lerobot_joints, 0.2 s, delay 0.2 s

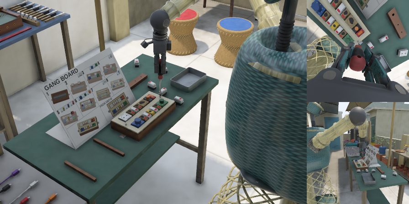R joints 131 47 50 126 -73 -68 -138, 585 -182 1017, 1 0 -100, 42 -91 0, 30. Torso joints 640. Base. Camera -111 1146 1905, 39 -71 -59, -88 -47 -2
{"j1.pos": 130.5, "j2.pos": 46.6, "j3.pos": 49.6, "j4.pos": 126.2, "j5.pos": -72.6, "j6.pos": -68.1, "j7.pos": -138.1, "grip.pos": 27, "t1.pos": 640.3, "forward.pos": 0.0, "left.pos": 0.0, "turn_left.pos": 0.0}

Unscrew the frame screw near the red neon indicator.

{"j1.pos": 130.7, "j2.pos": 46.7, "j3.pos": 49.7, "j4.pos": 125.8, "j5.pos": -72.1, "j6.pos": -68.3, "j7.pos": -138.6, "grip.pos": 0, "t1.pos": 640.2, "forward.pos": 0.1, "left.pos": 0.0, "turn_left.pos": 0.0}
